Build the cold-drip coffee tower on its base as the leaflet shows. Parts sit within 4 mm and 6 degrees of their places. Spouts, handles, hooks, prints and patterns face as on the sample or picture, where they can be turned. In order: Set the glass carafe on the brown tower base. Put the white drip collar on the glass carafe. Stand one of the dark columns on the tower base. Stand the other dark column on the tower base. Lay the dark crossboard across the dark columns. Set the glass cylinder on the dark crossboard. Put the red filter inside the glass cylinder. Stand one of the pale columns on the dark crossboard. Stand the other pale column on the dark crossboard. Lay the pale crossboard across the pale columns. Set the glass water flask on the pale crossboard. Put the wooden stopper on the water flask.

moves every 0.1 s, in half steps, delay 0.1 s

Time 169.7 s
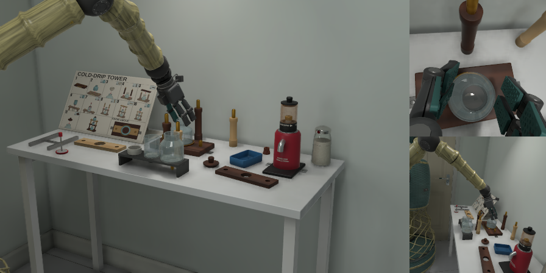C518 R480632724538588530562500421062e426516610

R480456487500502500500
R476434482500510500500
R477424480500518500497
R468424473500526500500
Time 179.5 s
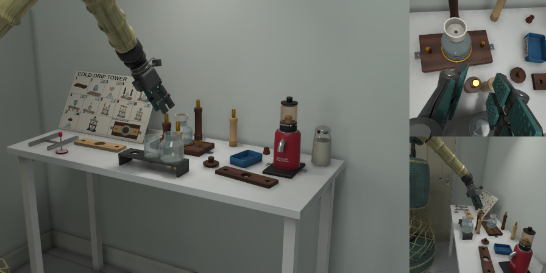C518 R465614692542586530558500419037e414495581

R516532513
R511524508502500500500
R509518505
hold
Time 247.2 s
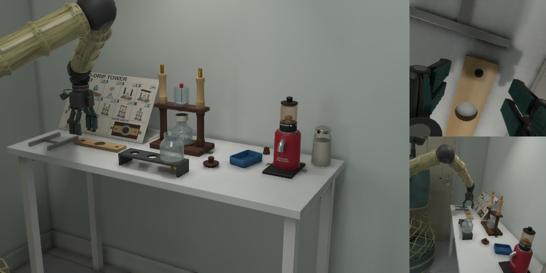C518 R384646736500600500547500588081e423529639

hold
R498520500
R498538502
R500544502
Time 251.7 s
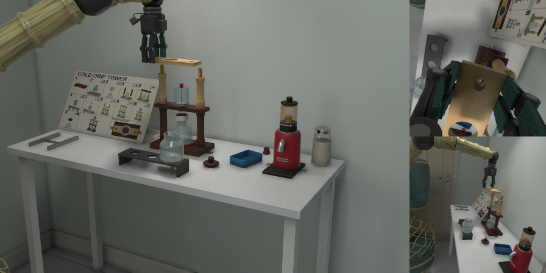C518 R455575719500600500549500587056e427515602

R511502522
R522504540
R529508551
R529508551
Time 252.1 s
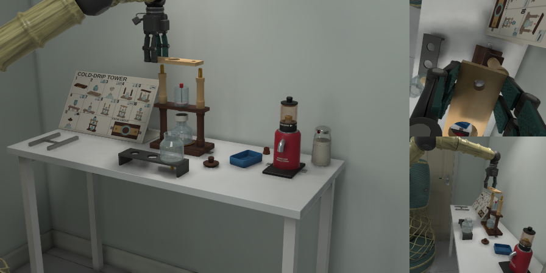C518 R459576725499600500549500587056e427517611

R519512535
R509516518
R503520505
R500518500
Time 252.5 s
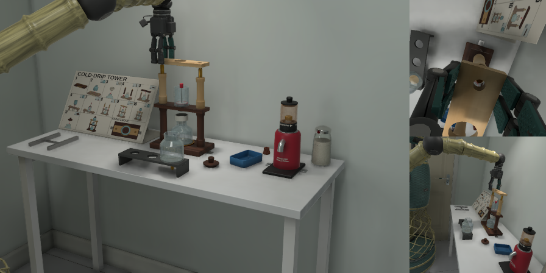C518 R463579732500600500549500587056e427520617

R500520500
R498526502
R500532500
R500534500
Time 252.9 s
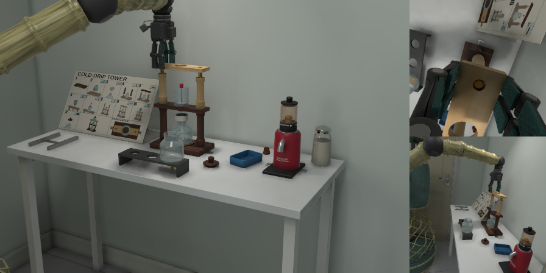C518 R463584732500600501549500587056e428522616

R500532500
R500532500
R500532500
R500542500
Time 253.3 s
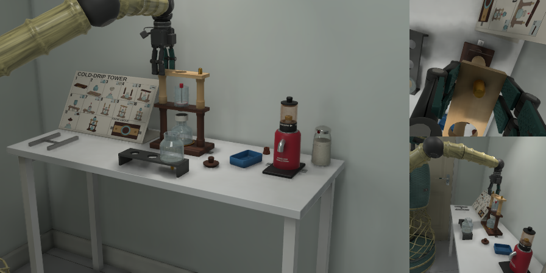C518 R463588732500600501549499587056e429524616

hold
R502544502
R502544502
hold
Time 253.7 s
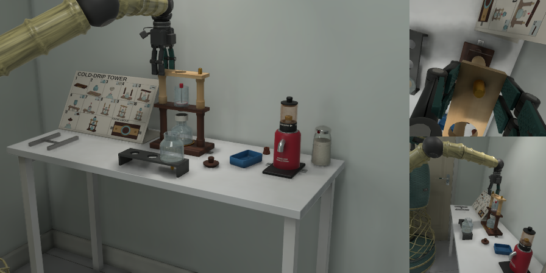C518 R463588732500600501549499587056e429524616

R500542500
R500530500
R502518502
R502508502
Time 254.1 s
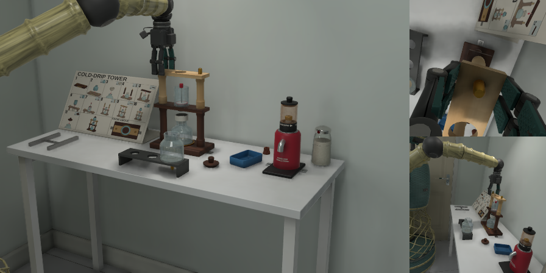C518 R463588732500600501549499587056e429524616

R500502500498500500525
R500500500
R500500500500500500500
hold
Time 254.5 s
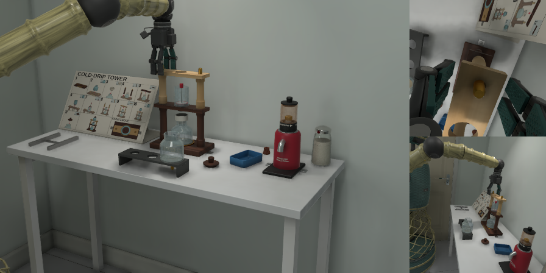C518 R463588732500600500549500587081e429524616

hold
hold
R498472500
R498446500500502500521
R497434493504510501500
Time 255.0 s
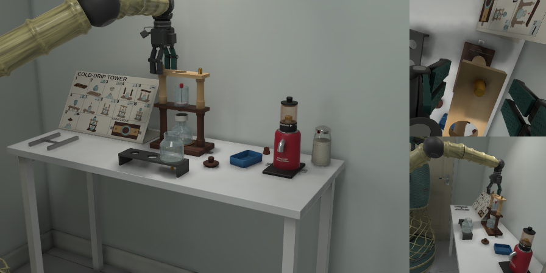C518 R463584732500600500549500587082e428521616

R499444484508522501500
R500470464510530502500
R496500447510534502500e503478426
R497516439510534500500
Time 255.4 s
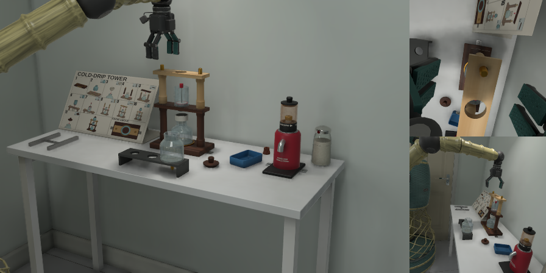C518 R462575726500600506564495576103e428516605

R497522439512534500500
R497526441512534502500
R497526441510536502500
R497524441510536502500
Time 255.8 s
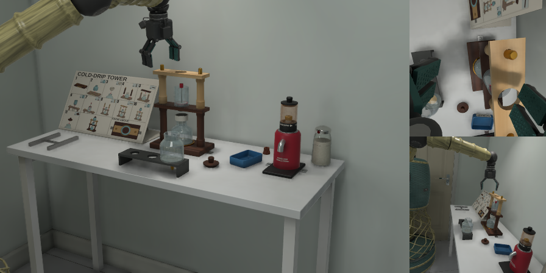C518 R462580712503599515582490556103e428514586

R497522441512534502500
R497526441512534502500
R497526441510534502500
R497524441510534502500
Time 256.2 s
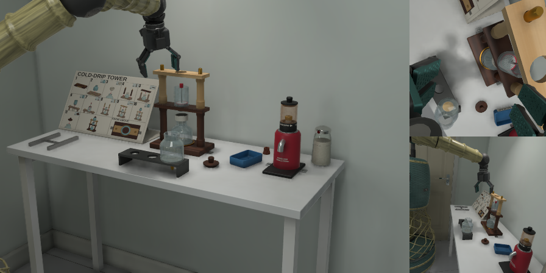C518 R462586699507597522594487530103e427514569

R497522441510534500500
R497524441512534500500
R497526441512534502500
R497526441510534502500
